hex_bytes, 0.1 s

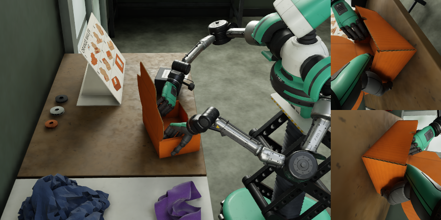R -38 978 1435, -75 65 -16, 27 8 -96, 4, tips 15 39 123, 20 58 124, 3 58 125, -13 58 121, -27 58 109. L 30 988 1212, -51 81 -27, 31 -13 -94, 16, tips 15 -31 124, 21 -64 126, 4 -60 126, -12 -59 122, -28 -57 109. Base. Camera 1011, 0 56 83, 100 -1 0

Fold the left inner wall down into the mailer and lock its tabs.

800800800800800800FFF8008008008008008008008008008008008008008008007F98077F785B7F97C6FFF8137727C47F984F7E58008287EF800800800800800800800800800
